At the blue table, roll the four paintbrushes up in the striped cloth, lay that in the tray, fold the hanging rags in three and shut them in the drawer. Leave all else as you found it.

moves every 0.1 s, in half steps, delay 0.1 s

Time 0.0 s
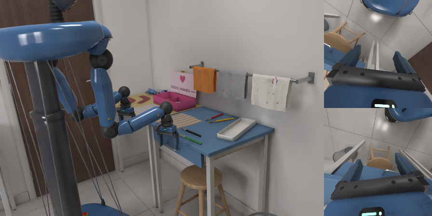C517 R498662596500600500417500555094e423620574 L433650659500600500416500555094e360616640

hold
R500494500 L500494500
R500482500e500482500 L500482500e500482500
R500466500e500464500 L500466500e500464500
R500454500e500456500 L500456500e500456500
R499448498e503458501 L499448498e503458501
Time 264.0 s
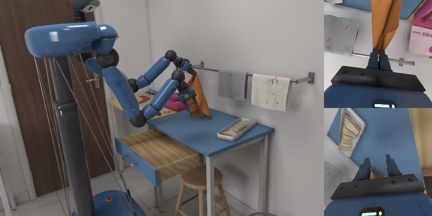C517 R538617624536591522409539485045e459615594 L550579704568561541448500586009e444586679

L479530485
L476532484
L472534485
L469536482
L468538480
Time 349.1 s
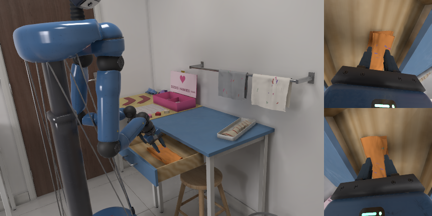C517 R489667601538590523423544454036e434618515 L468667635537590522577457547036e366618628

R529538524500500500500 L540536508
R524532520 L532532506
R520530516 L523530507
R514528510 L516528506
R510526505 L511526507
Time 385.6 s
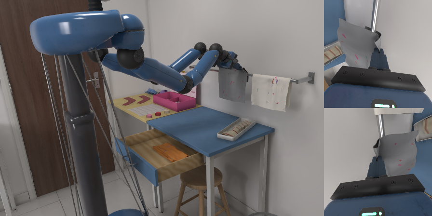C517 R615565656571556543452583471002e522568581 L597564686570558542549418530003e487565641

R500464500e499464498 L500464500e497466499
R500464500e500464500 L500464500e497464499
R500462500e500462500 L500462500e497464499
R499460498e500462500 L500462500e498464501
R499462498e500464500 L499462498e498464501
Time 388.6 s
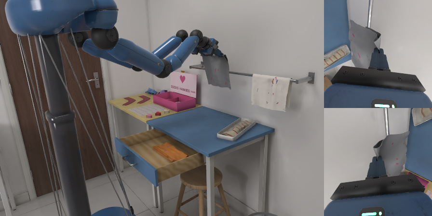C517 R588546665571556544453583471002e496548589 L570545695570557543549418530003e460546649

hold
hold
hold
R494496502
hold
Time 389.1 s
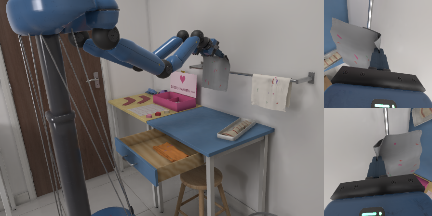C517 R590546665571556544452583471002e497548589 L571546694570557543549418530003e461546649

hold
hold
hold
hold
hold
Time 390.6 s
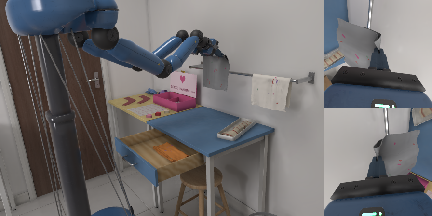C517 R589546665571556543452583471002e496548589 L571546695570557543549418530003e461546649

hold
hold
hold
hold
hold
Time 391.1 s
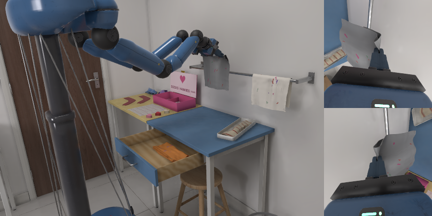C517 R589546665571556543452583471002e496548589 L571546695570557543549418530003e461546649

hold
hold
hold
hold
hold
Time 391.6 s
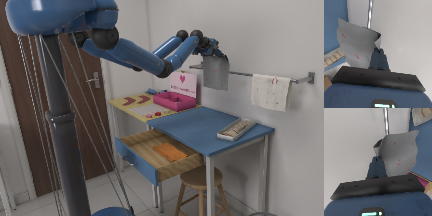C517 R589546665571556543452583471002e496548589 L571546695570557543549418530003e461546649

hold
hold
hold
hold
hold
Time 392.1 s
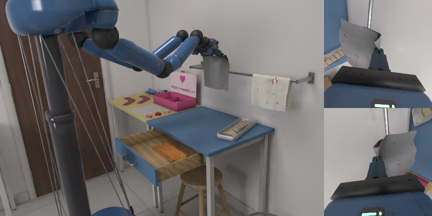C517 R589546665571556543452583471002e496548589 L571546695570557543549418530003e461546649

hold
hold
hold
hold
hold
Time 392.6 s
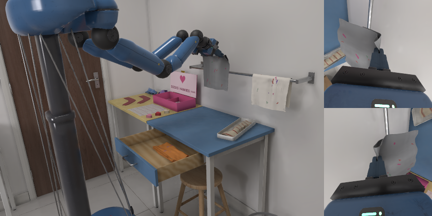C517 R589546665571556543452583471002e496548589 L571546695570557543549418530003e461546649

hold
hold
hold
hold
R490504495499500503500 L490504495499500503500
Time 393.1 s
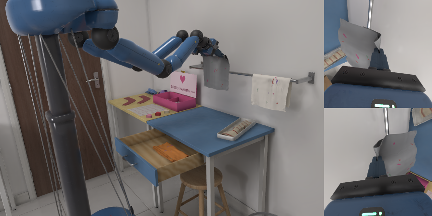C517 R589546665571556543452583471002e496548589 L571546695570557543549418530003e461546649

R481510488497500507500 L481510488498500504500
R473512484495500508500 L474514486496500505500
R467514481494502509500 L469516482495502508500
R460520478494502509500 L462520477495502508500
R453522475495500510500 L454524472495500510500
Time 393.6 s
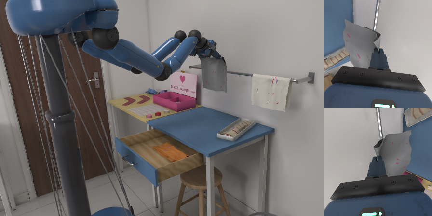C517 R583550661567562541447579468002e493553587 L565549691567562541553421532003e457552647

R445528469493500511500 L446528468493500511500
R437532464491500513500 L439532463493500511500
R432536460492500514500 L432536460494500513500
R429536459494500513500 L429536459492500514500
R429536459493500511500 L429536459492498514500
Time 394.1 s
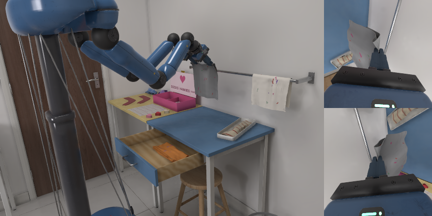C517 R566558651560571536439570463002e486565582 L548558681560571536561430536003e449564643

R432538460491500513500 L429536459491498513500
R432538460491500513500 L432538460493500511500
R433540462493500511500 L433540462493500511500
R432540460495500510500 L432540460495500510500
R429540459495500510500 L431540458495500510500
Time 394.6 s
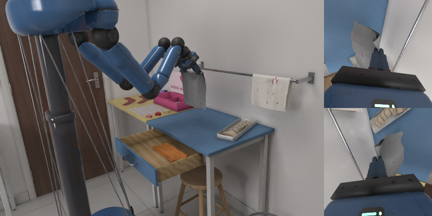C517 R548569639552579532432561459002e476576575 L529569669552579531568439541003e438575637

R429540459495500510500 L429542459495500510500
R432542460492500510500 L430542461495500510500
R433542462492500510500 L433542462495500510500
R434542463495500510500 L436542462493500511500
R437540464495500510500 L439540463495500510500
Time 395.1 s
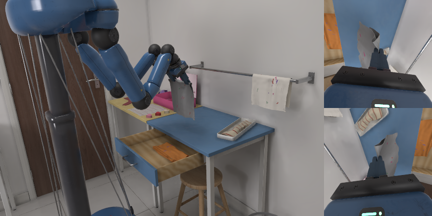C517 R529581628544585527427552456002e464585565 L510581658544585527573448544003e424584632

R443538465494500509500 L441538464494500509500
R444536467495500508500 L444536467494500509500
R445536469496500509500 L445536469495500510500
R447536469495500510500 L446534470496500509500
R449534471494500509500 L449534471495500508500
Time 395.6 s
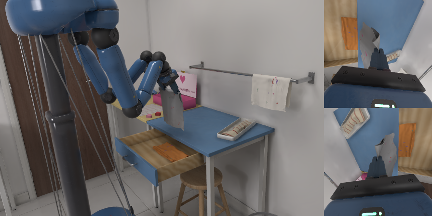C517 R513591618537590523423544454002e454590554 L495591648537590523577457546003e410589629

R450534473495500508500 L451534472495500508500
R454534472495500508500 L454534472495500508500
R461534475495500508500 L459534476495500508500
R466534479495500508500 L466534479495500508500
R470536483495500508500 L472534482495500508500
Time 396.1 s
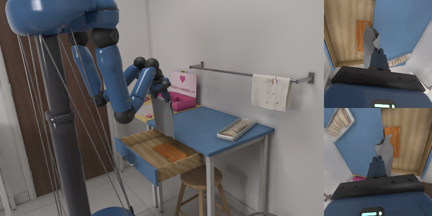C517 R500601611531593519420536452002e447592544 L482601641531593519580464548003e398592627

R474538486496500509500 L475538487495500508500
R478540488496500509500 L476540489494500509500
R478540488495500508500 L478540488495500508500
R478540488495500508500 L480542487495500508500
R481540488495500508500 L481540488495500508500
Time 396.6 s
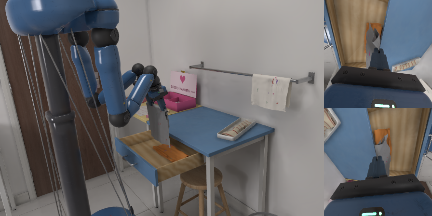C517 R494611607524596515418528451002e443593539 L476611637524596515582472550003e392593626

R485538491497500507500 L484538489497500507500
R486536492496500505500 L487536491496500505500
R490532495498500504500 L490532495496500505500
R492530495498500504500 L492528495498500504500
R495524496498500504500 L495524496499500503500
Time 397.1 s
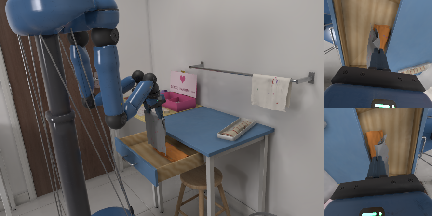C517 R490622604518598511416522450002e440593534 L472622634518598511584479551003e386593626

R496520498 L496522498499500503500
R499518498499500503500 L497518499498500501500
R499514498 L497514499498500501500
R500506500
R498502501
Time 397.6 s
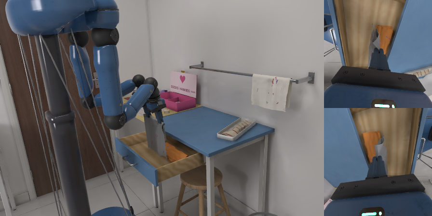C517 R489627604516598510416519449002e439593533 L471627634516598510584481551003e385593626

L500500500
hold
hold
hold
L498498501
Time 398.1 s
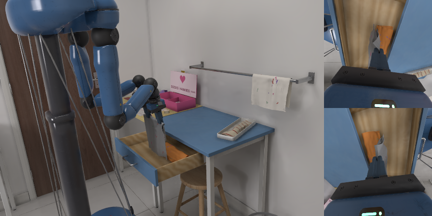C517 R489627604516598510416519449002e439593533 L471627634516598510584481551003e385593626

R498498501
hold
hold
hold
hold
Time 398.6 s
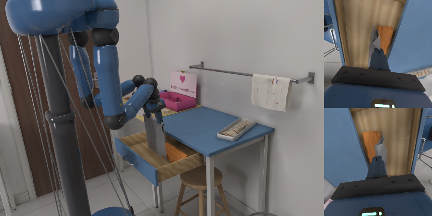C517 R489627604516598510416519449002e439593533 L471627634516598510584481551003e385593626

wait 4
R499508498 L497508499
R496516498498498501500 L494516499
R489520493497498502500 L489522493499500503500
R481522488498500504500 L484522489498500504500
R474524486498500504500 L474522486496500505500
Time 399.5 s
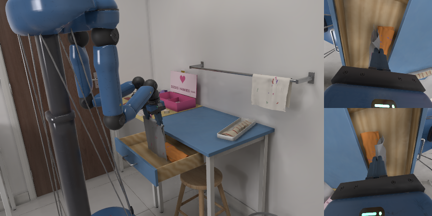C517 R487631603515598509416518448002e438593531 L469631633515598510584482551003e382593626

R470522483498500504500 L468522483496500505500
R467520481497500507500 L467522481496500505500
R466522479495500508500 L466522479497500507500
R467526481495500508500 L467524481495500508500
R470526483497500507500 L469528482495500508500
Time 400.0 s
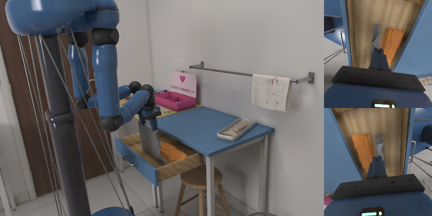C517 R479637598511599506415512448002e436593526 L461637628511599507585487551003e376593626

R470528483495500508500 L472530482495500508500
R470532483495500508500 L472530485495500508500
R473534484495500508500 L472532485495500508500
R473534484496500509500 L473534484495500508500
R474536486496500509500 L474536486495500508500
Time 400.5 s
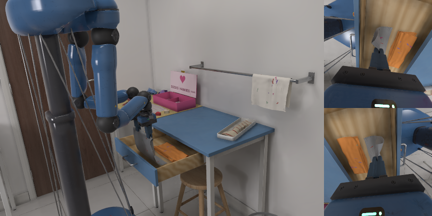C517 R471646593503600501415503448002e433592520 L452646623503600502585496552003e371592627

R474538486495500508500 L474538486495500508500
R477540486495500508500 L477540486494500509500
R480538487495500508500 L480538487494500509500
R489522493497500507500 L489522493
R496506498 L496506498
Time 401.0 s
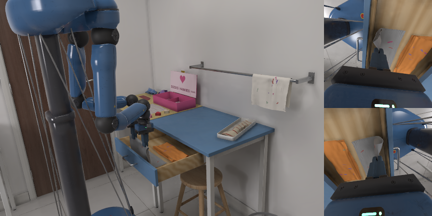C517 R464657589496600497415495448002e433592519 L446657619495600497585505552003e369592628

hold
hold
hold
hold
hold
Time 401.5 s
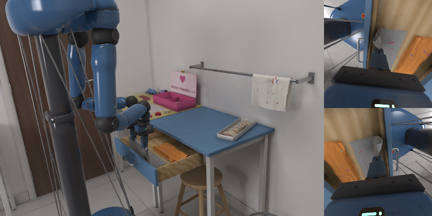C517 R464657589495600497415494448002e433592519 L446657619495600497585505552003e369592628

R500508500498502501500 L501508502499500503500
R500516500496502505500 L503516501497500507500
R501518502495500508500 L504518502495500508500
R505518504495500508500 L505518504495500508500
R513520509494500509500 L513520509495500510500
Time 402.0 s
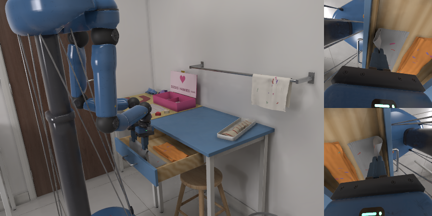C517 R464660589491599494415489449002e434592523 L446660619491599495585511552003e373593627

R519522512493500511500 L521522510491500513500
R527524516492500514500 L528522515492500514500
R533524519492500514500 L532524517492500514500
R532524517491500513500 L530524517491500513500
R527526516493500511500 L527524516493500511500
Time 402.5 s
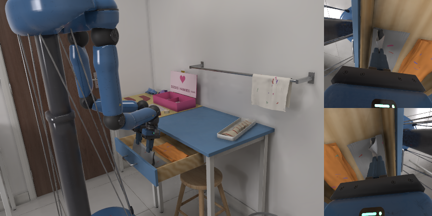C517 R471667594479597487417475450002e442593537 L453667623479597487583525550003e389593627

R523526514495500510500 L524526516495500510500
R523526514494500509500 L523528514495500510500
R522526512494500509500 L522526512495500508500
R521524510494500509500 L522524512495500508500
R519524512495500508500 L519524512495500508500
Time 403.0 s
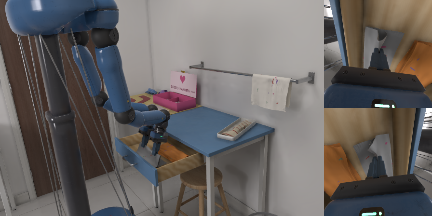C517 R477674597470594481420465452002e450592547 L459674627470594482580535549003e402591629

R516522511497500507500 L516522511495500508500
R515520509497500507500 L514520508497500507500
R514520508497500507500 L514518508497500507500
R514518508496500505500 L514518508497500507500
R511514507496500505500 L510516505496500505500
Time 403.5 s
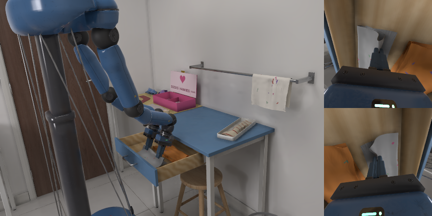C517 R482681600463590477423457453002e462587561 L464681630462590477577544547003e420585632

R505508504 L505508504
L501502502
hold
hold
hold
